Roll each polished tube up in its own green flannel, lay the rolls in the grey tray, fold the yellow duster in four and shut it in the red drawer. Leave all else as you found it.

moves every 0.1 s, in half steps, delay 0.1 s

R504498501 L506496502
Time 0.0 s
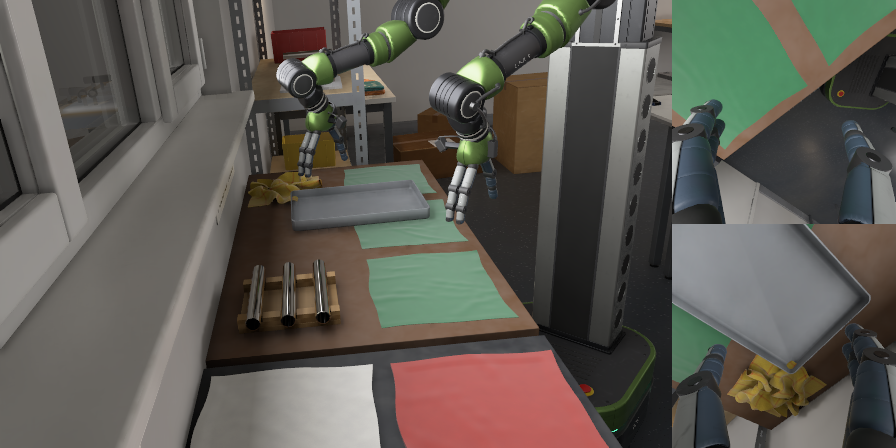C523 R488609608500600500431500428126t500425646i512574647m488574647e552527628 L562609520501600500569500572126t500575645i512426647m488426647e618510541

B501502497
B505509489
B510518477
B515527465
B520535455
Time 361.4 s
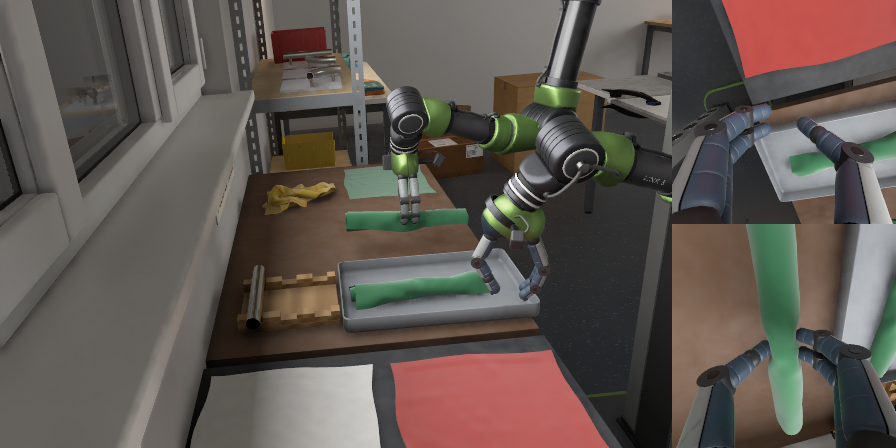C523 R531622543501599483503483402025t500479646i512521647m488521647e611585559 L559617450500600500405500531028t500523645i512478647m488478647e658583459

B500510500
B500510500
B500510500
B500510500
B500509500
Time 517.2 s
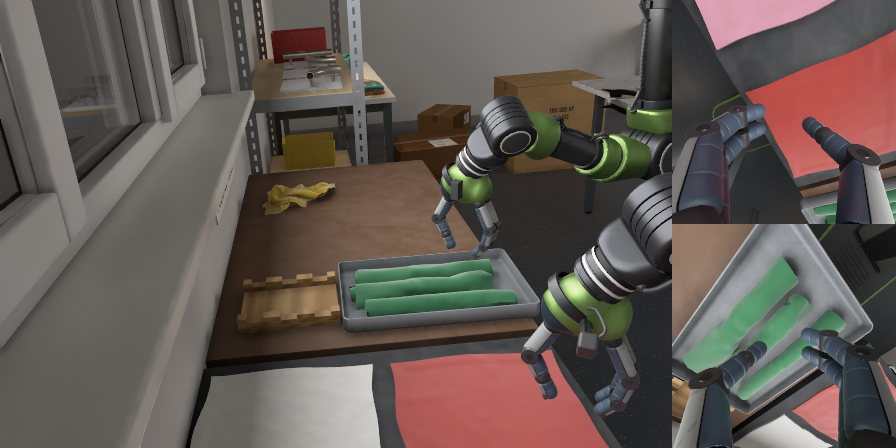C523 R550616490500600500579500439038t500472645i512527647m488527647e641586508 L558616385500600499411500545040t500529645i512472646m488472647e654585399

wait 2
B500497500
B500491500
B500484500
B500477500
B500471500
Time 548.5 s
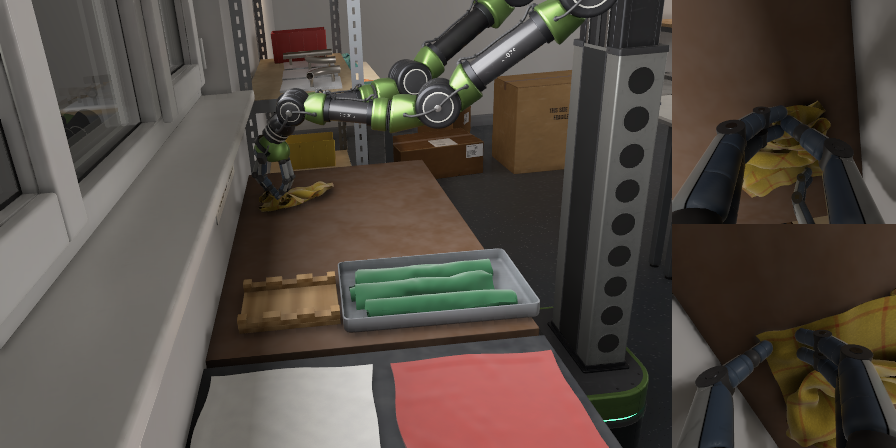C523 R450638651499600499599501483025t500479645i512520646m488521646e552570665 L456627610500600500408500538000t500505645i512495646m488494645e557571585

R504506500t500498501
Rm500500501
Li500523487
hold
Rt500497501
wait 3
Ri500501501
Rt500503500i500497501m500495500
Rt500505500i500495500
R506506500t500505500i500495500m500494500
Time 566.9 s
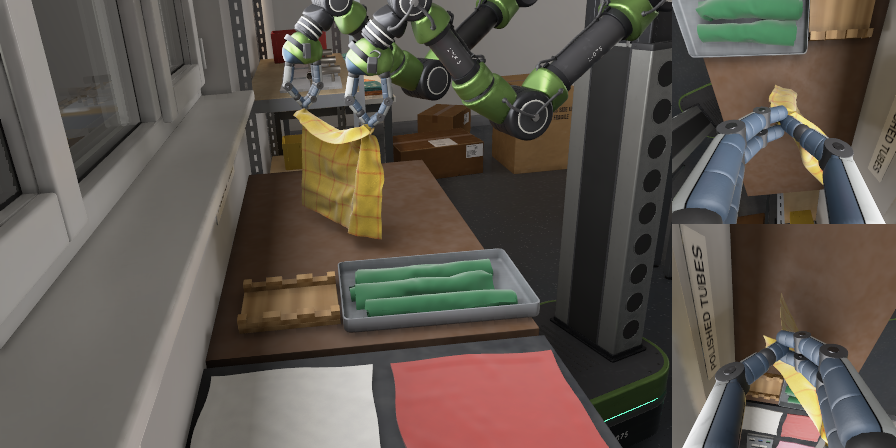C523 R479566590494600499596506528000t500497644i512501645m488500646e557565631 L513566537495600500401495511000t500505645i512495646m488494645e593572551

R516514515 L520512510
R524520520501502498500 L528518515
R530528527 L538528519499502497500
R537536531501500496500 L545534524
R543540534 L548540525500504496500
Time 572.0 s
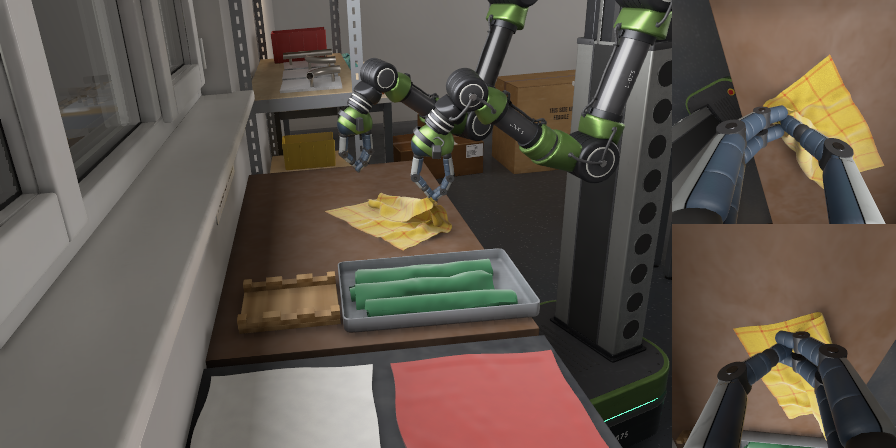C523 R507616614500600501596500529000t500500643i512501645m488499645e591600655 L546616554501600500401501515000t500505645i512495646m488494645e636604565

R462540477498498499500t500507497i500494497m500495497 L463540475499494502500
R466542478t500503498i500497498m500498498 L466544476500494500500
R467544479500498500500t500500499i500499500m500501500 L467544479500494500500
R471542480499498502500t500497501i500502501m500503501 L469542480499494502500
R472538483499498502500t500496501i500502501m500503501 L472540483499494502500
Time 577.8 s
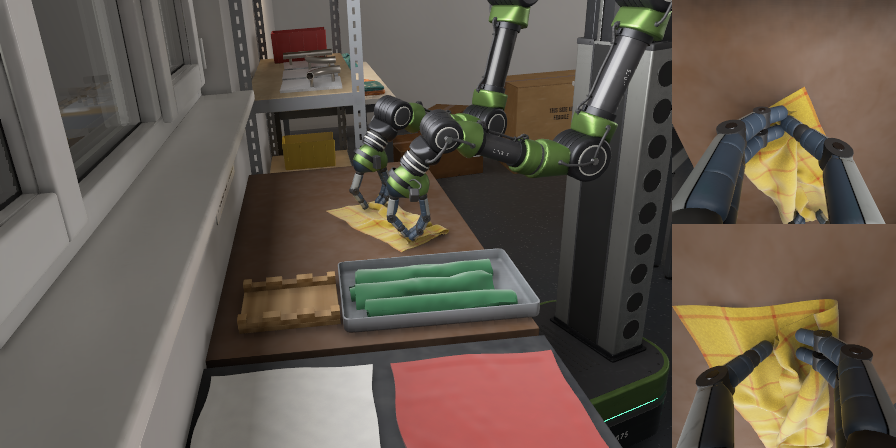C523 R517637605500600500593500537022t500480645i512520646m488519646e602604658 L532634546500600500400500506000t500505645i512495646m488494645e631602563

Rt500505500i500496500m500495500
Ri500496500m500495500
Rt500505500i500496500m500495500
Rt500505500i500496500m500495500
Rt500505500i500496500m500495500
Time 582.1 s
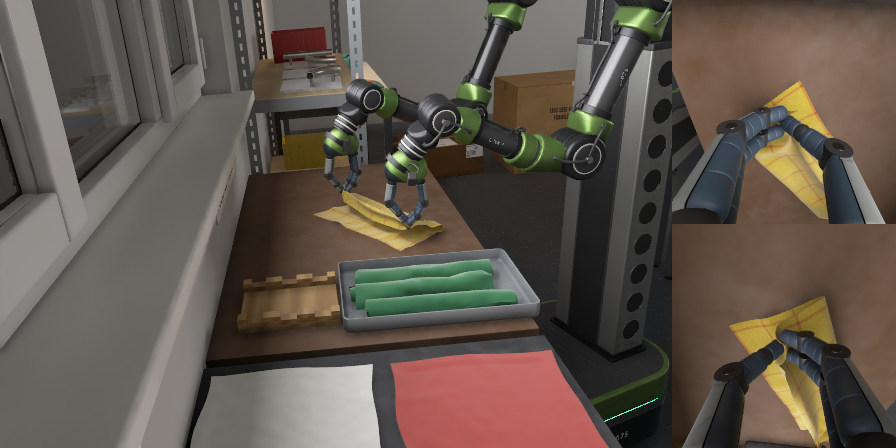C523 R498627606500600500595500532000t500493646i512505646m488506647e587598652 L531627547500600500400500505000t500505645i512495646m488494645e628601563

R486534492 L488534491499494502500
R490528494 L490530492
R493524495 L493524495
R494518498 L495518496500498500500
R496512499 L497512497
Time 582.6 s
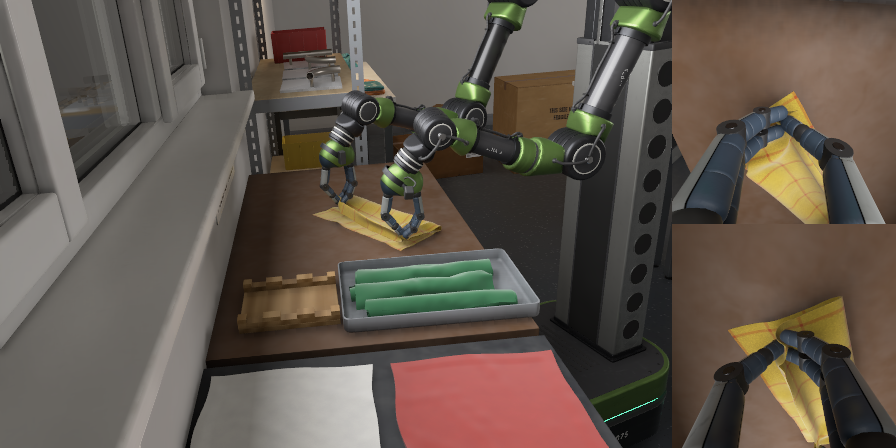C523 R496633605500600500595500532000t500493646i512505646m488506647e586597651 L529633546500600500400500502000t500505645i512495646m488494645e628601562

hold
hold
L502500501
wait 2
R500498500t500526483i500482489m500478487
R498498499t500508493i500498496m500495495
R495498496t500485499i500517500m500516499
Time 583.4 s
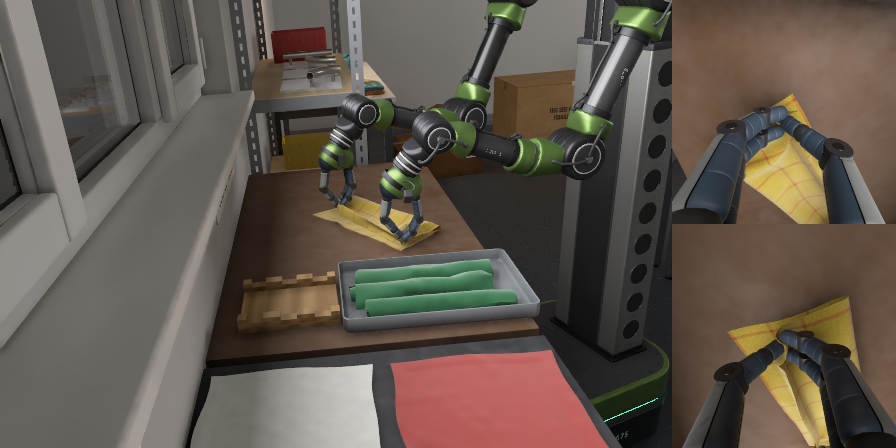C523 R495634605499600500595501532000t500493646i512505646m488506647e586597651 L528634546500600500400500502000t500505645i512495646m488494645e628601562

R495498496t500477501i500524501m500522500
R495498496t500474502i500526502m500525501
R495498496t500486501i500514501m500514501
R495498496i500505500m500505500 L503500497
R495500496 L504500495
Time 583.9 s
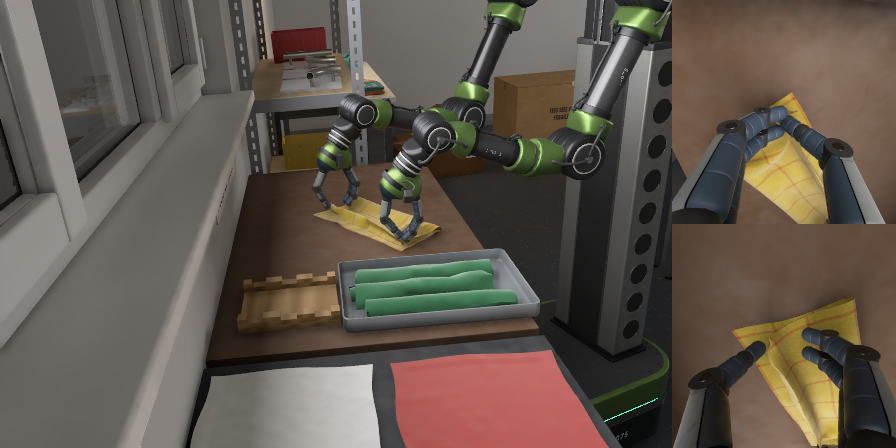C523 R494634604499600500595501532044t500469646i512530647m488529647e585596651 L528634546500600500400500502000t500505645i512495646m488494645e628601562

R495500496t500501500i500499500 L505502493
R495498496 L505502491
R495498496 L505502491
R494498498 L505500491
R494498498 L505500491
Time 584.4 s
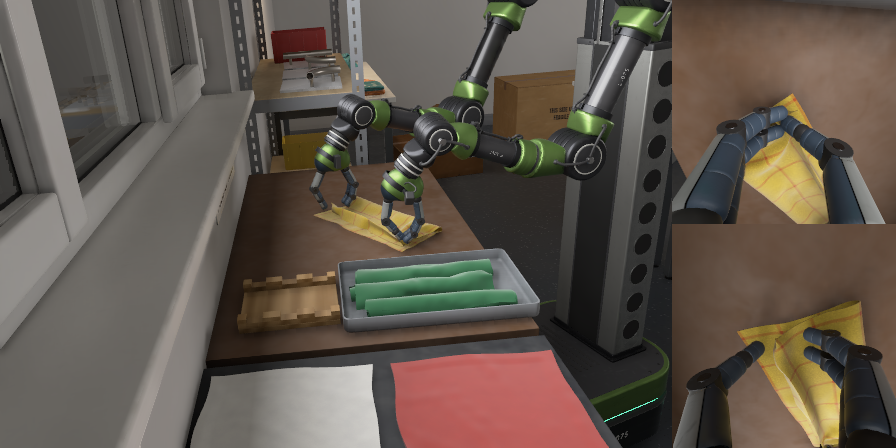C523 R493634603499600500595501532042t500470646i512529647m488529647e584596650 L529634544500600500400500502000t500505645i512495646m488494645e629601562

R494498498 L505500493t500473482i500522488m500519490
R497494497 L502500494t500483489i500512493m500511494
R497492497 L501500496t500504498i500494499m500494500
R499486497 L499500497t500520500i500481500m500482501
R498484499 Lt500523501i500478501m500479502
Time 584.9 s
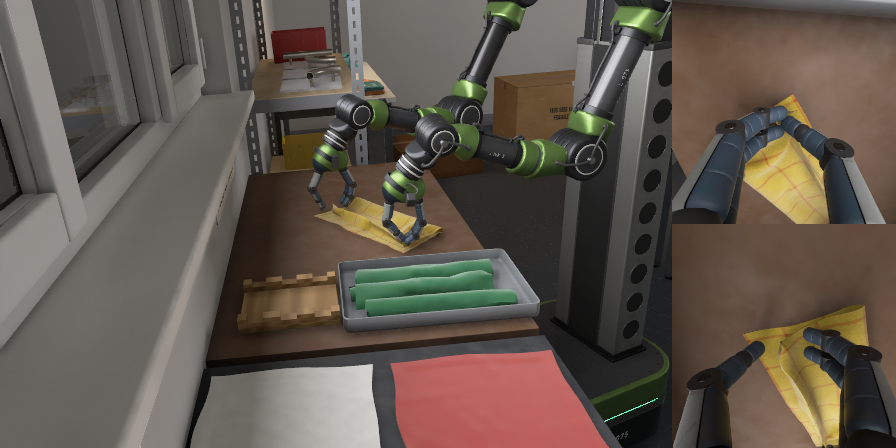C523 R491633602499600500595501532042t500470646i512529647m488529647e583595649 L529635543500600500400500502000t500506643i512493645m488492644e629601562

R498478499 L499498497t500520502i500482501
R498474499 L499498497t500508501i500492501m500492501
R498468499 Li500498500m500498500
R500466500 L498498499
R500464500
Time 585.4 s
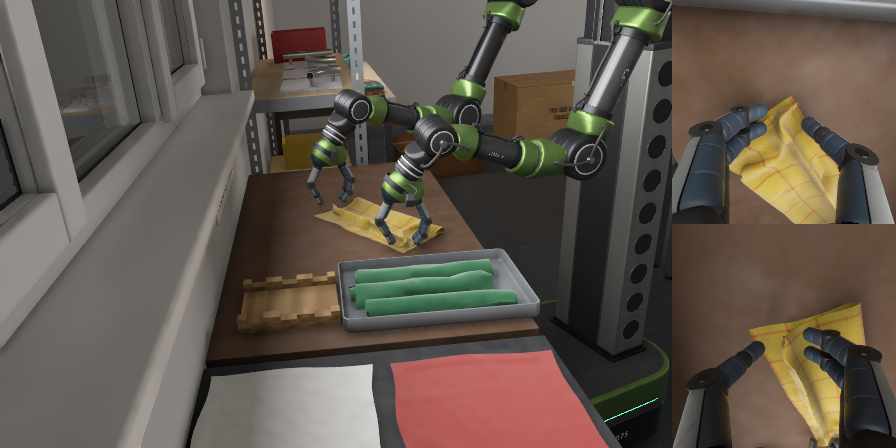C523 R491629602499600500595501532042t500470646i512529647m488529647e581594649 L529635542500600500400500502037t500528646i512474647m488474647e628601561

R500464500 L498498499
R498466499
R499470497
R499474497 L500494500
R499480497 L500486500
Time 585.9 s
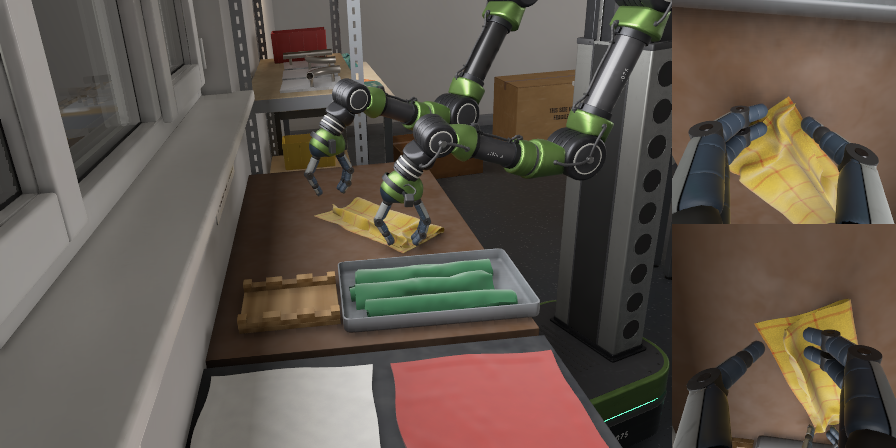C523 R490623602499600500595501532042t500470646i512529647m488529647e580593648 L528635542500600500400500502037t500528646i512474646m488474646e628600561

R500486500 L500476500
L502468501
L502460501
L502454501
L502450501
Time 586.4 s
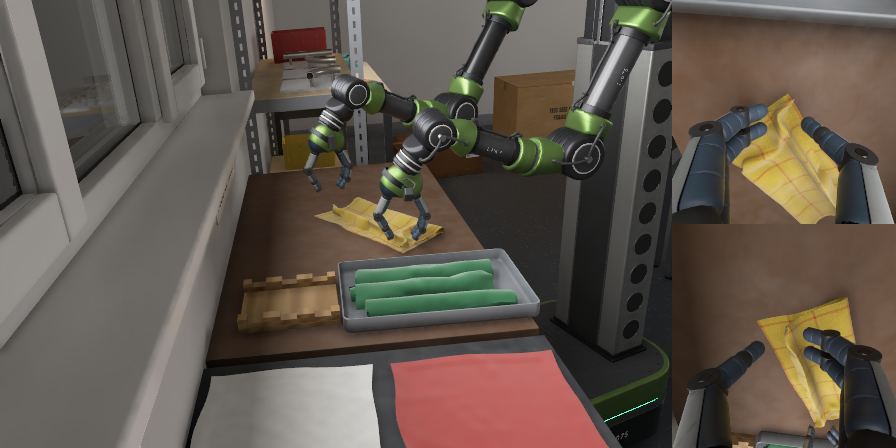C523 R490621601499600500595501532042t500470646i512529647m488529647e579592647 L528630542500600500400500502037t500528646i512474646m488474646e626600561

L502452501
L502460501
L502470501
L502480501
hold
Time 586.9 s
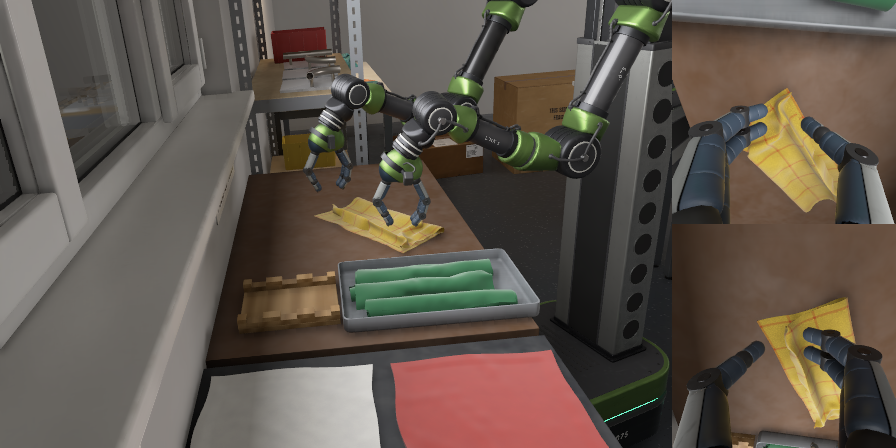C523 R490621601499600500595501532042t500470646i512529647m488529647e579592647 L528622542500600500400500502037t500528646i512474646m488474646e624599560

hold
hold
hold
R503498497500504500500t500509500i500491500m500491500 L502500501t500495500i500505500m500505500
R505498493500508500500t500512500i500488500m500488500 L502502501
R509498487500518500500t500512500i500488500m500488500 L503504503t500495500
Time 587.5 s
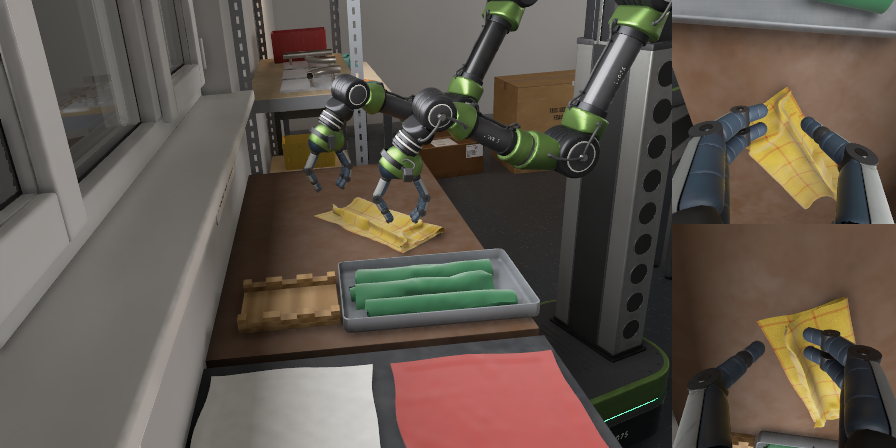C523 R490621601499600500595501532035t500474646i512525647m488526647e579592647 L528621542500600500400500502033t500525646i512476646m488476646e624598560

R515500482500526500500t500509500i500491500m500491500 L505508504502500501500t500495500i500505500m500505500
R520500476500536500500t500508497i500493498m500493498 L504510506t500496499i500503500m500503500
R522502470500542500500t500503500i500497500m500497500 L506512507t500487495i500510497m500510497
R524502466500546500500t500506498i500495498m500495498 L506514507502500501500t500496499i500502499m500502499
R526502465500548500500t500515494i500488496m500488496 L505514508504502501500t500491497i500507498m500507498
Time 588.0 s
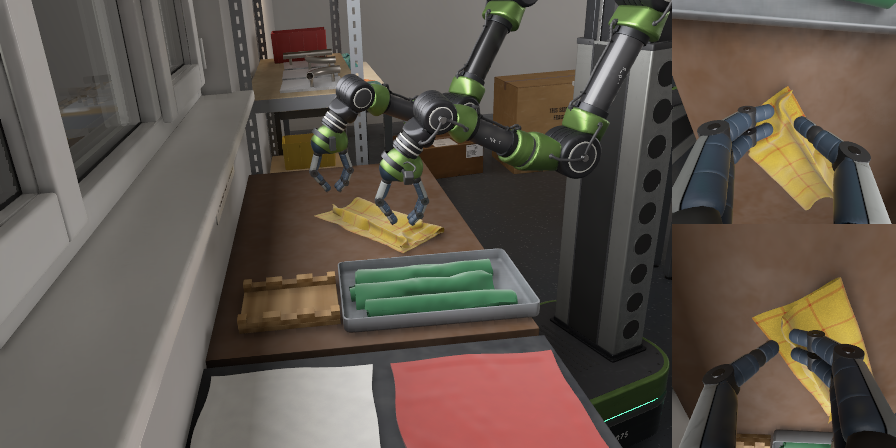C523 R493621596500600500600500509010t500487645i512513646m488514646e580592643 L529624543500600501400500502012t500514643i512485645m488485645e625599561

R526502465500548500500t500501500i500498500m500498500 L505514508t500506503i500497502m500497502
R526500465500550500500t500508497i500493498m500493498 L503514508
R526500465500550500500t500492504i500505503m500504503 L503514508503500499500
R524500464500550500500 L503514508503500499500
R524502464502548501500 L505514508504500500500m500499500
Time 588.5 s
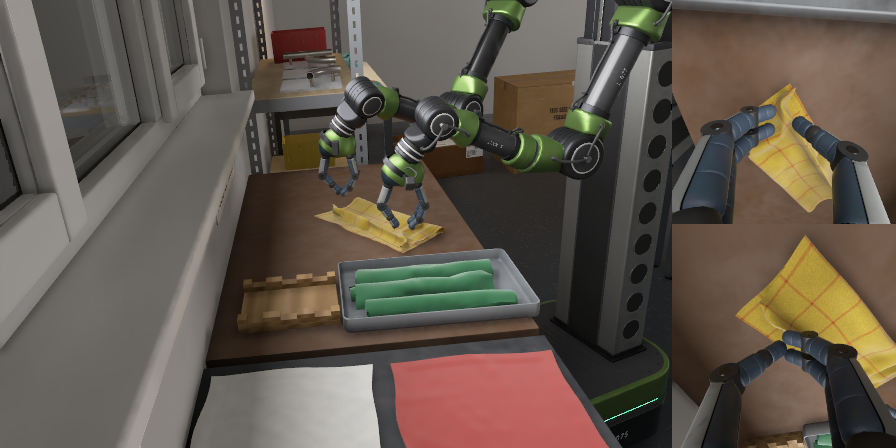C523 R498622590500600500598500479000t500492643i512508645m488508645e581589637 L529626544500600503400500503019t500519646i512483647m488483647e626600561

R524502464500548500500 L505514508
R526502465501548498500m500501500 L506514507504502501500
R526502467501550498500 L506514507
R526500467500550500500 L504514506
R526502467500548500500 L504514506
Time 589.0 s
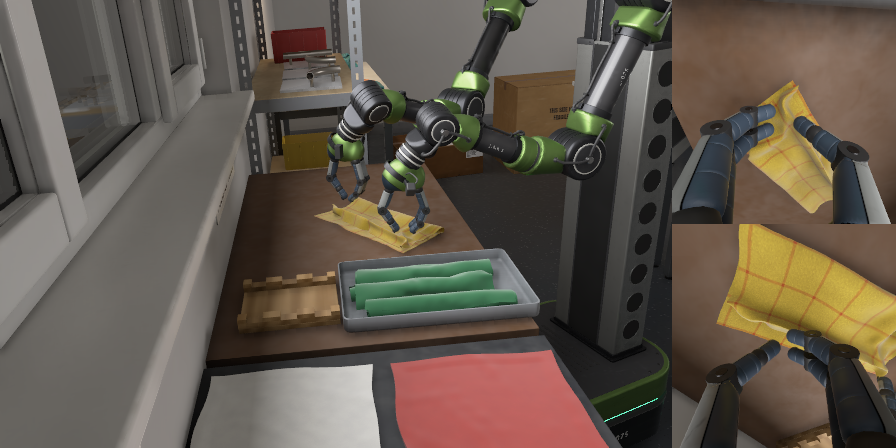C523 R502623583500600500586500449007t500487645i512512647m488511647e579585631 L530629545500600505400500503020t500519646i512482647m488482647e628601561

R526502467500546500500 L502516505
R525506469500544500500 L503516503
R523510468500538500500 L503516503
R522516470500532500500 L503516503
R520522471500526500500 L501514503
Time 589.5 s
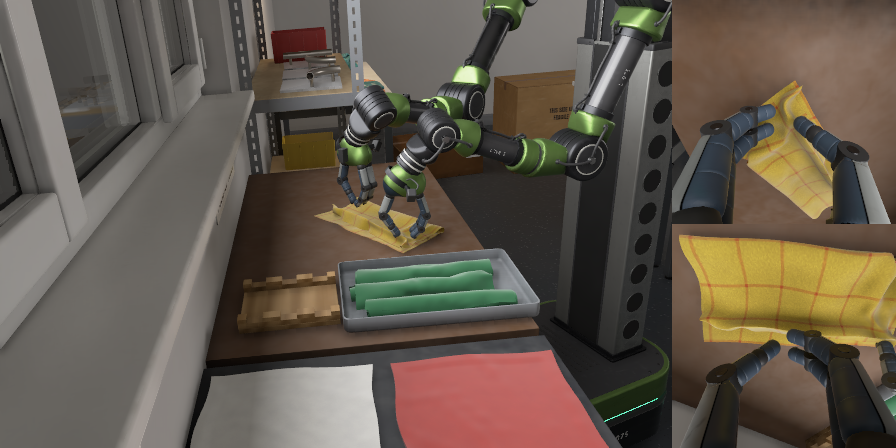C523 R507624577500600500567500426007t500487645i512512647m488511647e578580624 L530633546500600505400500503020t500519646i512482647m488482647e629601562

R519526473501520498500 L501514503
R516526476500516500500 L501514503
R514524480500514500500 L503514503
R512520485500510500500 L503510503
R508514490500508500500 L501506503
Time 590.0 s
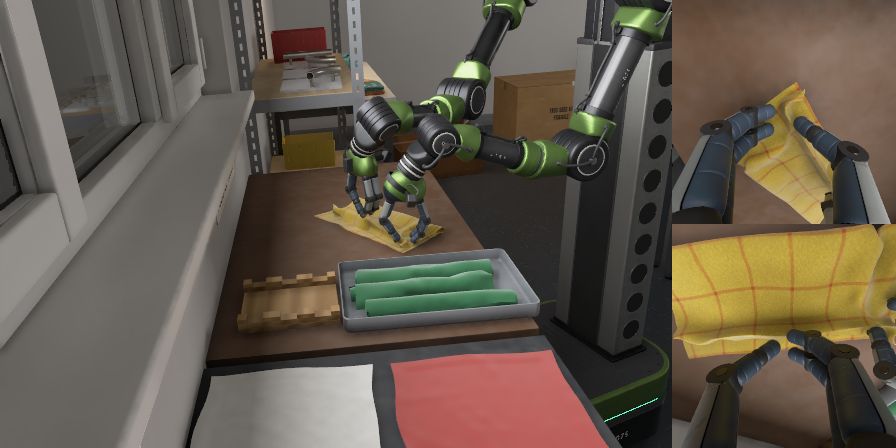C523 R510629571500600500557500418007t500487645i512512647m488511647e578577621 L530636546500600505400500503020t500519646i512482647m488482647e630601562

L502502501
hold
L502500501
R502498501
hold
hold
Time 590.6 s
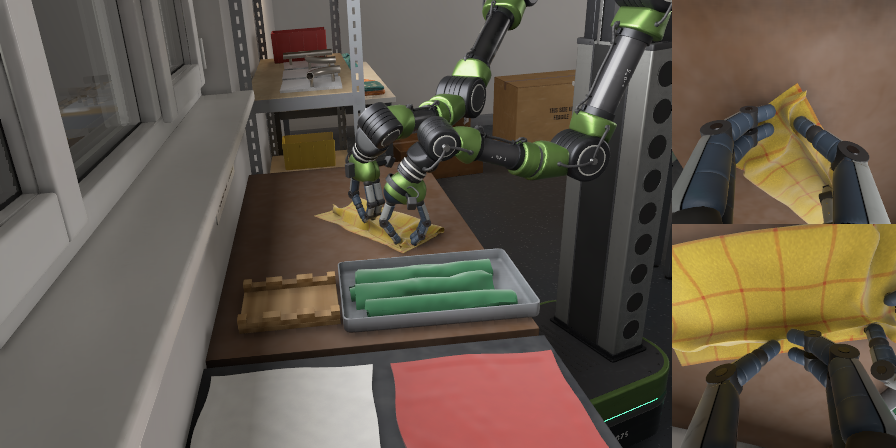C523 R510631570500600500555500416007t500487645i512512647m488511647e578576620 L530637546500600505400499503020t500519646i512482647m488482647e630601562

R504504501 L501500503
R503510503 L501502503
R505516504 L501504503
R506518507 L502504501
R505516508
R505516510
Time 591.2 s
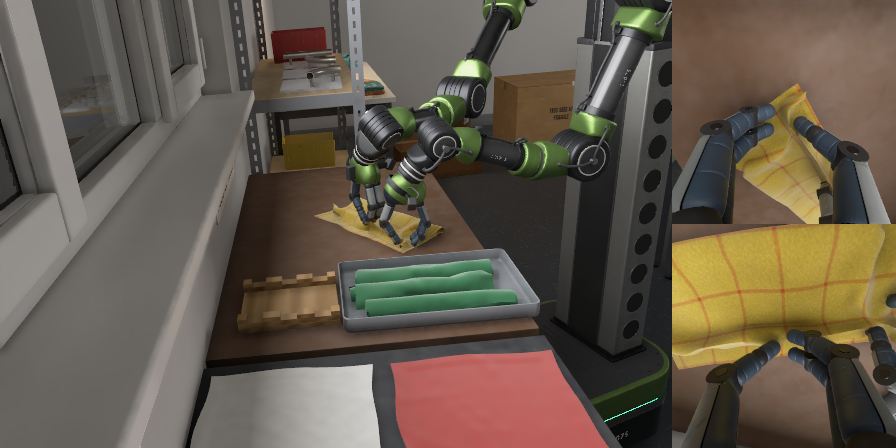C523 R511634571500600500555500416007t500487645i512512647m488511647e578577620 L530637546500600505400499503020t500519646i512482647m488482647e630601562

R500514511
R498512510
R496512511 Li500499500
R494510510
hold
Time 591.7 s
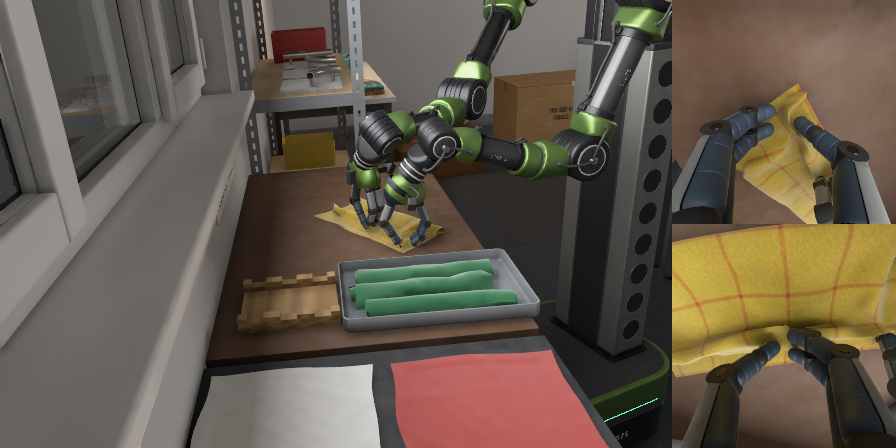C523 R510636573500600500555500416007t500487645i512512647m488511647e578578622 L530637546500600505400499503020t500519646i512482646m488482647e630601562

Lt500500499
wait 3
Lt500500501
Lt500499500i500501500m500502499
Lt500495498i500504499m500505498
Lt500492497i500506498m500507498
Lt500495498i500504499m500505499
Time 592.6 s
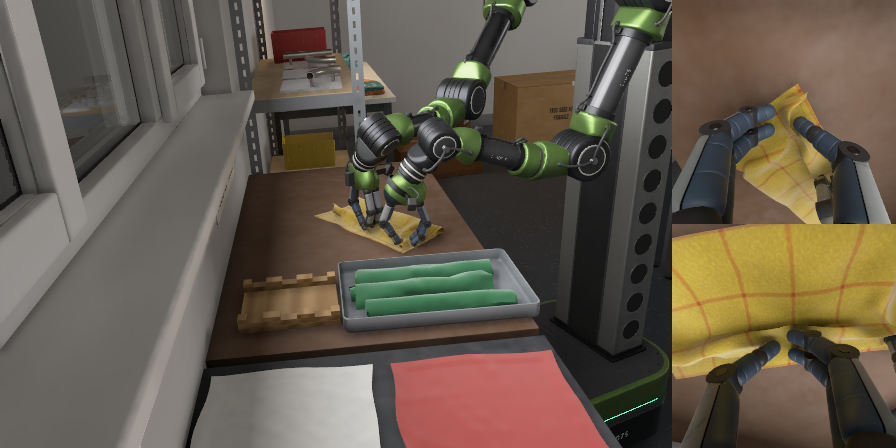C523 R510637573500600500555500416007t500487645i512512647m488511647e578578622 L530637546500600505400499503016t500517644i512484646m488485645e630602562

Lt500498500m500502500
L501500503t500501501i500500501
Lt500502501i500499501m500499501
Lt500502501
Lt500502501m500499501
Lt500502501i500498501
hold
R501500503
R497500503 Lm500499500
R490502503
R484500502 Lt500502501
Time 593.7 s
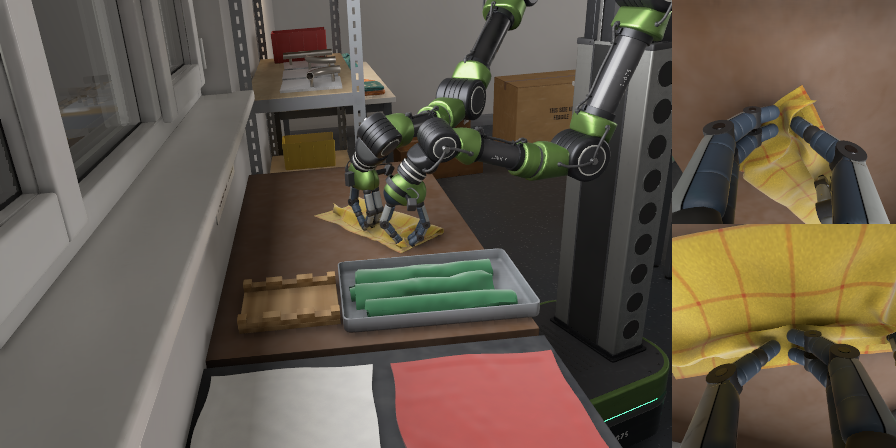C523 R510637573500600500555500416007t500487645i512512647m488511647e578577622 L530637546500600505400499503012t500515644i512487645m488487646e630602562

R480500503
R478500507 Lm500499501
R476500508
R477500510i500499499
R476498512
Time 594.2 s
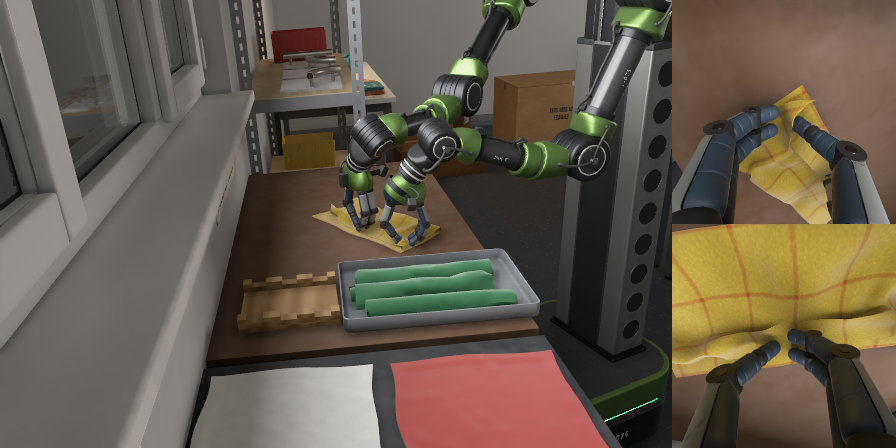C523 R505637573501600500555500416008t500487645i512513647m488511647e574574621 L530637546499600505400499503013t500517645i512486645m488486646e630602562

R479498516
R483498515
R489500513
hold
hold
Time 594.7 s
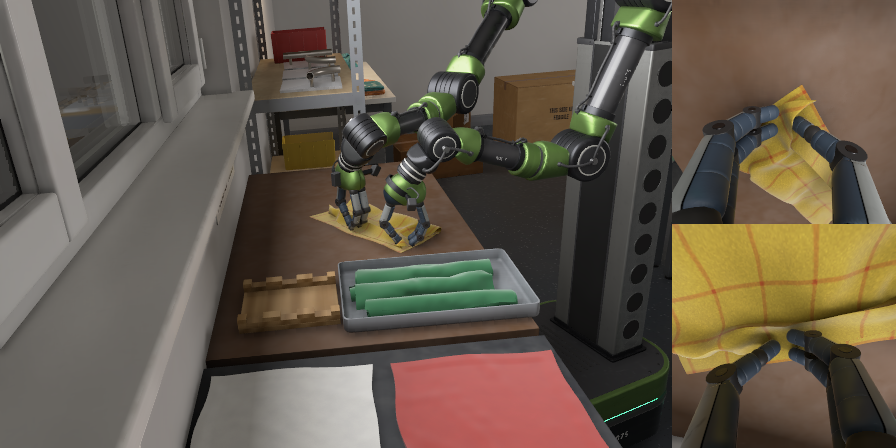C523 R502637576500600500555500416007t500487645i512511646m488512647e573573621 L530637546499600505400499503013t500517645i512486646m488486646e630602562

R501498503
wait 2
R499498508
R495498513
R490498522
R485498528
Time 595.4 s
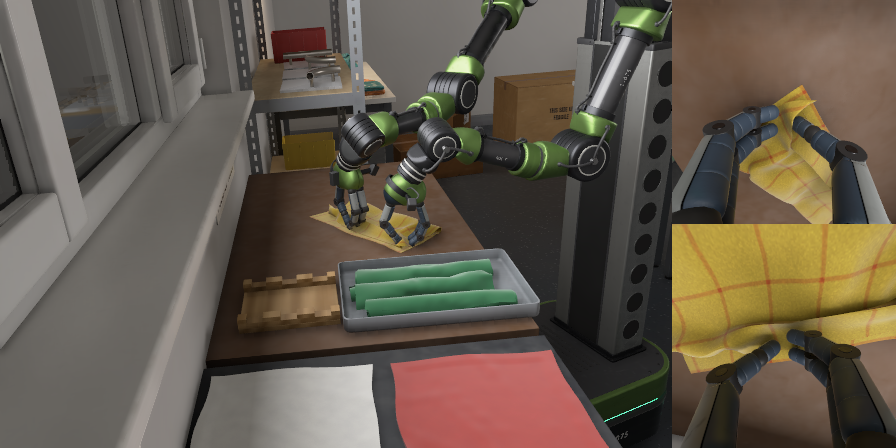C523 R501637577500600500555500416007t500487645i512511646m488512647e572574622 L530637546499600505400499503013t500517645i512486645m488486646e630602562

R481498531
R480498535
R480500535
R482500536
R481498533
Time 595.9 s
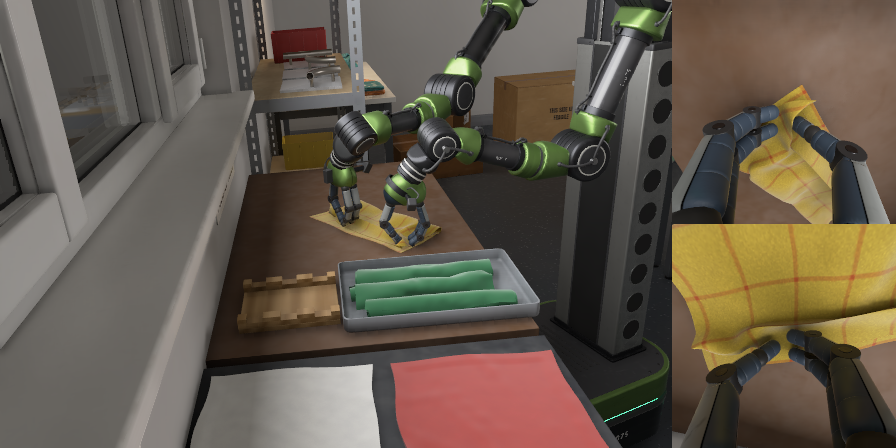C523 R497637583501600500555500416007t500487645i512511646m488512647e571575626 L530637546499600505400499503013t500517645i512486646m488486646e630602562

R481498533
R484498530
R488500525
R491500518
hold
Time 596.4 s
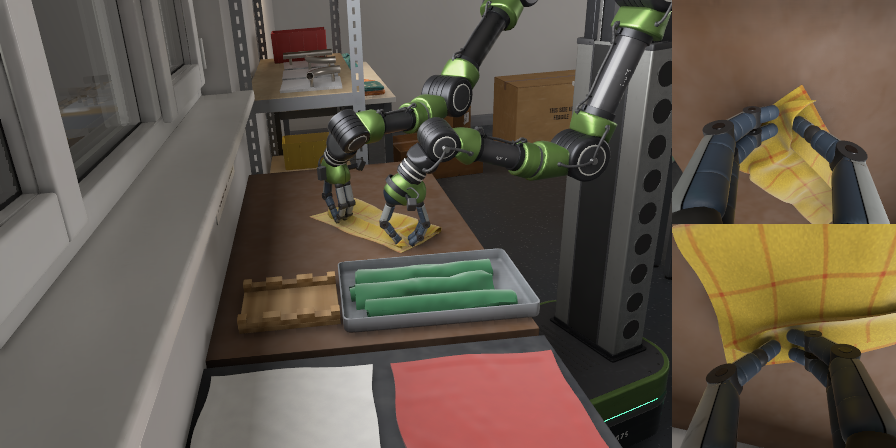C523 R494637589500600500555500416006t500488645i512511646m488512647e570577628 L530637546499600505400499503013t500517645i512486646m488486646e630602562

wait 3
Rt500498501
R501498503t500495501i500503500m500503499
R503494503t500494501
R503490503500498500500t500494501m500503500
R503486503t500498500
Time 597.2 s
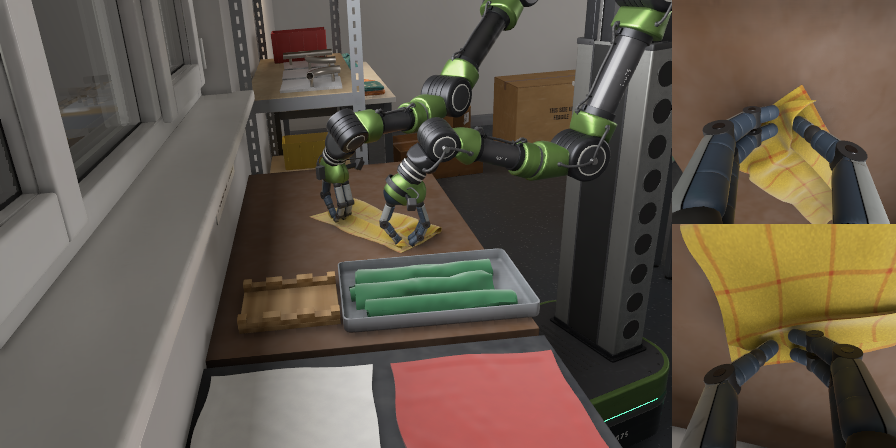C523 R493637589500600500555500416013t500483646i512514646m488514646e570577629 L530637546499600505400499504013t500517645i512486646m488486646e630602562

R504480501500494500500t500501500m500500501
R504474501499490502500t500502499
R506470502499482502500t500501499i500501500m500501500
R507470503499474502500t500497500i500504501m500504500
R509470504500466500500t500493501i500507501m500507500
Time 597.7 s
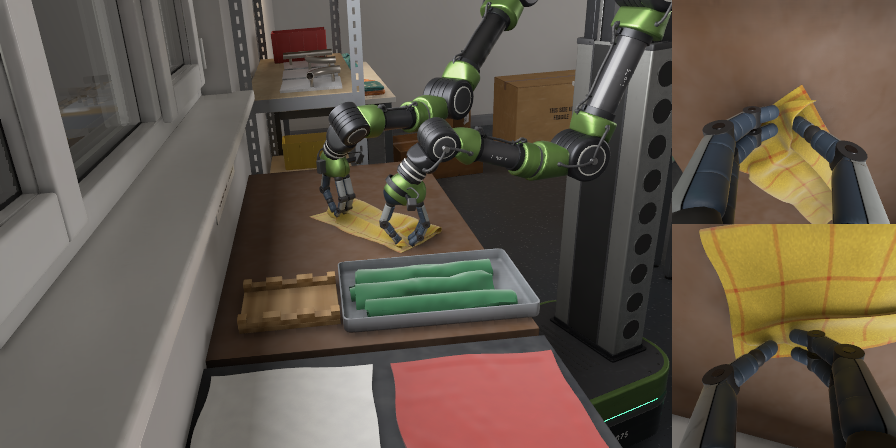C523 R494632590500600500561500421014t500484645i512515646m488515647e572579630 L530637546499600505400499503013t500517645i512486646m488486646e630602562

R511468504500458500500t500492500i500508500m500508500
R513468505500454500500
R513468505500450500500m500503500
R511472504500450500500t500499500
R509476504500448500500
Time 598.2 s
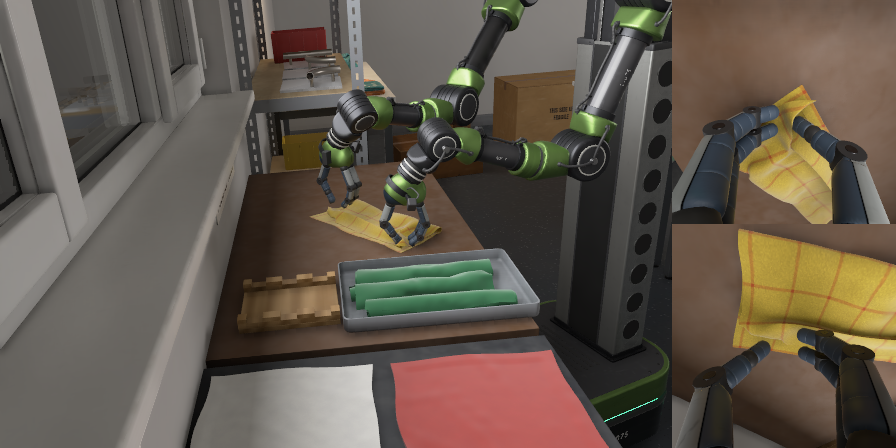C523 R496626590500600500584500446030t500476645i512523646m488523647e577585634 L530637546499600505400499503013t500517645i512486646m488486646e630602562

R509484504500448500500
R507488503500448500500
R507494503500448500500
R506494502499450502500
R506498502499450502500
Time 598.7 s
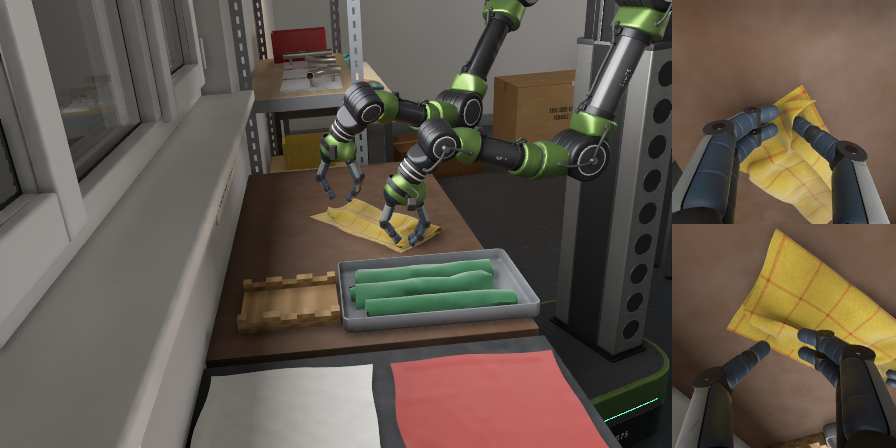C523 R497624590500600500597500475030t500476645i512523646m488523647e580589638 L530637546499600505400499503013t500517645i512486646m488486646e630602562

R506498502499450502500
R506498502500448500500
R506498502500448500500
R506498502498450499500
R506500500498456499500
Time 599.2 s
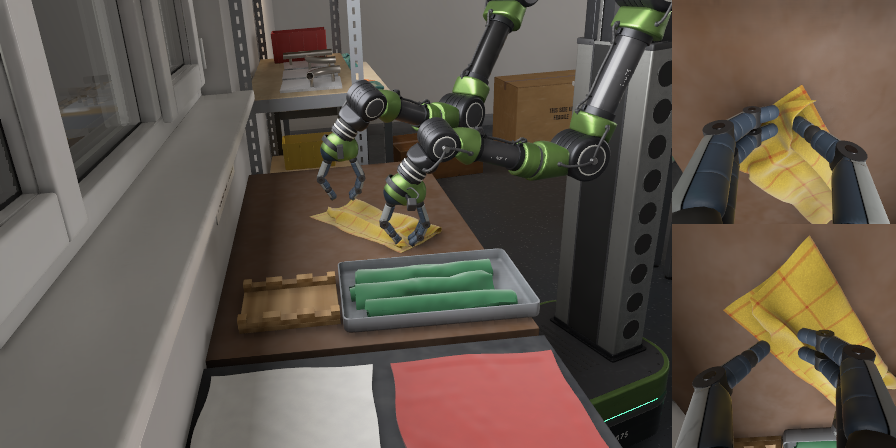C523 R498624590500600500600500509030t500476645i512523646m488523647e582592641 L530637546499600505400499503013t500517645i512486646m488486646e630602562

R506500502498464499500
R504498501500472500500
R502498501500480500500
hold
hold
